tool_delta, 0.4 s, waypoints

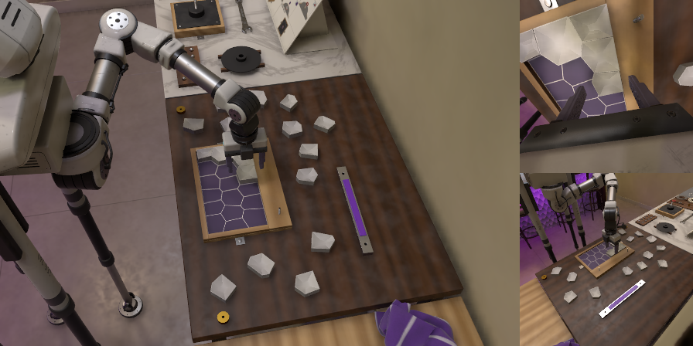R -36 1101 896, 1 100 0, 99 -1 16, 75. Base. Camera 1154, 0 78 62, 100 0 0

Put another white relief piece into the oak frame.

R429499480500500543500 B500500500
